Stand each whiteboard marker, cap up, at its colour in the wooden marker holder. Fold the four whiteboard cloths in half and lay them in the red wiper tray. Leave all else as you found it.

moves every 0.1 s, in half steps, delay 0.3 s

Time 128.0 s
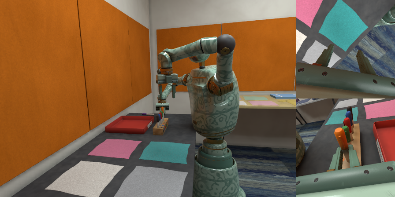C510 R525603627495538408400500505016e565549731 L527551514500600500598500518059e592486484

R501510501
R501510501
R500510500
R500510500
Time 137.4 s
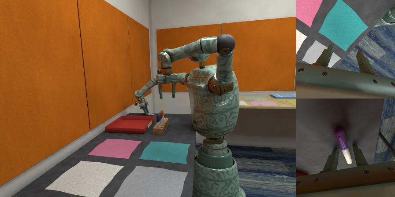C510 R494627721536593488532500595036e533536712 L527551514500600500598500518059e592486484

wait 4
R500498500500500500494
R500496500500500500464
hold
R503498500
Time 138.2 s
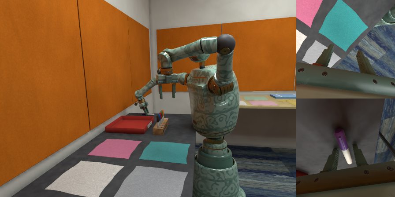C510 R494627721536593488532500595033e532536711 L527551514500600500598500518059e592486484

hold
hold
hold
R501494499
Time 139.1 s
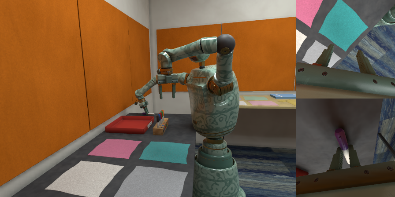C510 R494624721534593488531500595016e533534712 L527551514500600500598499518059e592486484

R507452479504484516500
R510464473503480517500
R508472472501478518500
R507478470499478518500
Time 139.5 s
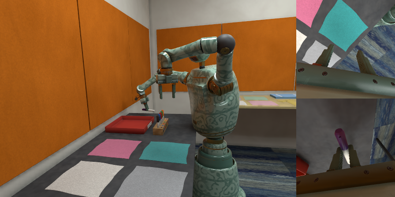C510 R495614718526596493524500597016e541526718 L527551514500600500598499518059e592486484

R508482469497476517500
R507482467499476516500
R508484466500478517500
R508486466497478517500
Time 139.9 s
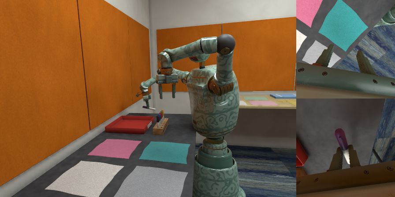C510 R497608712513599497507502600016e553523724 L527551514500600500598499518059e592486484

R508486466496476516500
R508488466497476517500e534530514
R507488465497476517500e527498507
R510488465496476516500e517472500
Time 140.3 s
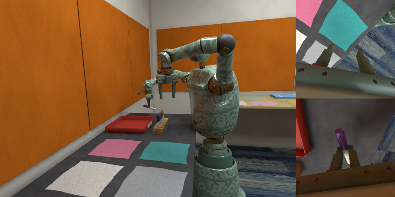C510 R498605704501600497489503599016e562527729 L527551514500600500598499518059e592486484

R511490463496476516500e520468500
R510488465496476516500e516470499
R511492463493476516500
R511492460493476516500
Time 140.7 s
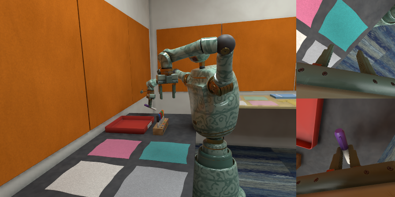C510 R500602696488599494470502595016e568528731 L527551514500600500598499518059e592486484

R511492460493476516500
R513492462493476516500
R514494460492476517500
R514494460490478516500
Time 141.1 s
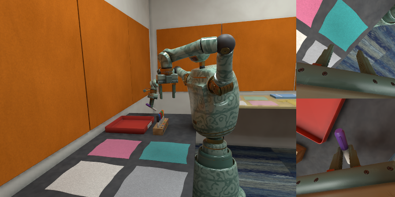C510 R503601688478597487453501588016e572522731 L527551514500600500598499518059e592485484

R514494463490478513500
R514494463490476513500
R514494463487476513500
R517496466486476511500
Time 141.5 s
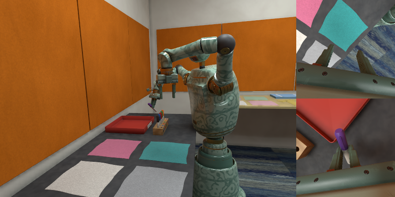C510 R505599679470592476438500578016e575519731 L527551514500600500598500518059e592485484

R517496466486476511500
R515494467487478510500
R515494467486478509500
R517496466484476510500
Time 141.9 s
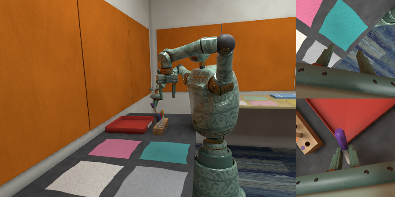C510 R509599671467586462424500565016e578518731 L527551514500600500598500518059e592485484

R517496466484476510500
R518494467484478507500
R518494467484478507500
R518494467483478509500
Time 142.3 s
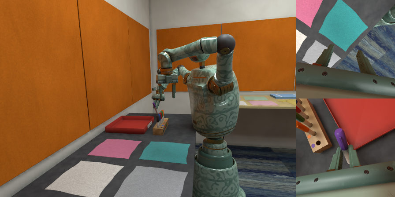C510 R512598665468580449415500553016e580520732 L527551514500600500598500518059e592485484

R520494466482478507500
R520496466480478506500
R521496465480480506500
R523494463480482506500
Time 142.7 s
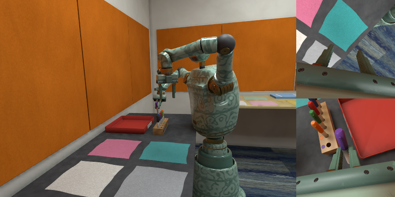C510 R516597657474570433407500536016e581524733 L527551514500600500598500518059e592485484

R524494462480482506500
R523496463479484504500
R523500463477484503500
R521502465479484504500
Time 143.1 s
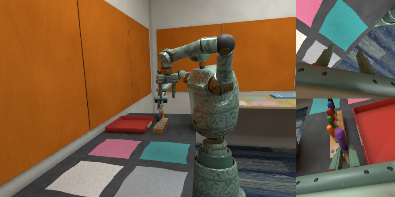C510 R521596649482557420402500522016e581530734 L527551514500600500598500518059e592485484

R518502470483488503500e489534500 Le499500501
R517502477487490501500e497538500 Le500500500
R513502484490492501500e499530499 Le500500500
R507502490494494500500e499516499
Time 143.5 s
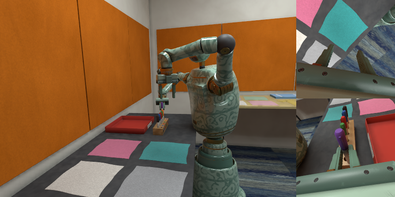C510 R526596641491543410401500510016e577536734 L527551514500600500598500518059e592485484

R504500496e500508497
hold
hold
hold
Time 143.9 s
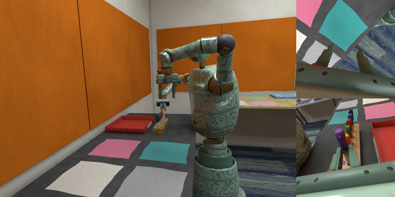C510 R528596638496538407400500505016e576542734 L527551514500600500598500518059e592486484

hold
hold
hold
R501500501
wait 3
R500502500
R499504501
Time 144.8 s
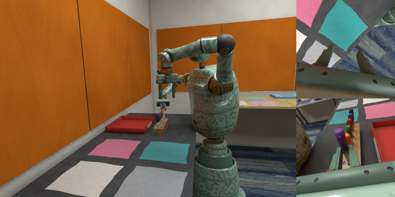C510 R528596638496538408400500505016e577543734 L527551514500600500598500518059e592485484

R500506503
R501508501e503510500 Le501500499
R500508500
R500508500
R503510500500500500500
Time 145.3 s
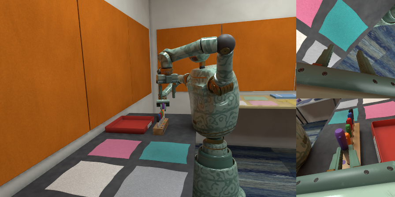C510 R528597638496538408400500505016e576543734 L527551514500600500598500518059e592485484

R500508500e501506499
R500498500e500500503
Re503496500
hold
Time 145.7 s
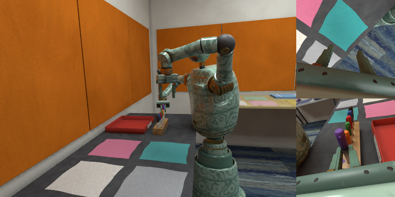C510 R528599638495537407400500505016e576544734 L527551514500600500598500518059e592486484

hold
hold
hold
hold
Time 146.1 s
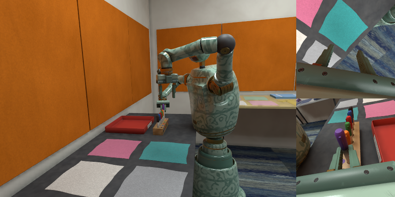C510 R528599638495538407400500505016e576544734 L527551514500600500598500518059e592485484

R501500501
R501502501500502500500
R503502500500504500500
R503504500500506500500
R500504500500506500500
R500504500500506500500
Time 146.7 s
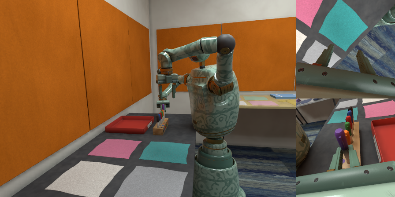C510 R528599638494537407400500506016e576544734 L527551514500600500598500518059e592485484

R500506500500508500500
R501506501500510500500
R501506501500510500500
R500508500500512500500
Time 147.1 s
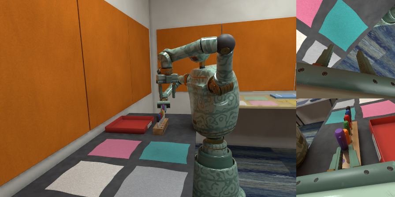C510 R528601638490537408401500511016e578545734 L527551514500600500598500518059e592485484

R500508500501512499500
R500508500501512499500
R500508500500512500500
R500508500500512500500
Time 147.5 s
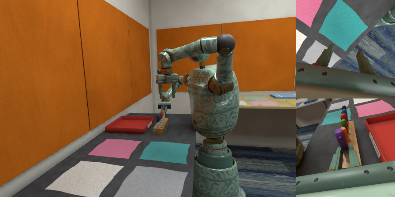C510 R528602638482537409402500519016e580545734 L527551514500600500598500518059e592485484

R500508500501512501500
R500508500500512500500
R500506500500512500500
R500504503501510501500
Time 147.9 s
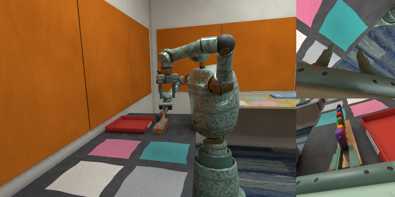C510 R528604638474538411404500528016e582546734 L527551514500600500598500518059e592485484

R501502501500506500500
R500500500500500500500
R501498501
hold
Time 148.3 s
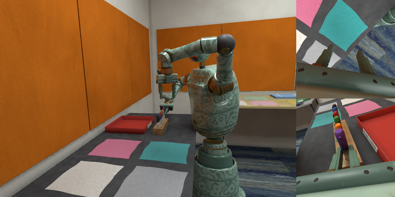C510 R527606638467538414407500536016e585548734 L527551514500600500598500518059e592485484

hold
hold
hold
R501502501501502499518
